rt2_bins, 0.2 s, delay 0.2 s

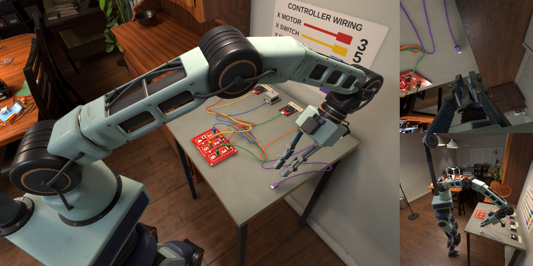R 338 -393 940, -46 39 -80, -65 -76 0, 18. Base. Camera -65 -389 1507, 58 37 -73, 42 -90 -12

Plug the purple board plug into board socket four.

0 128 128 128 128 128 128 221 125 119 133
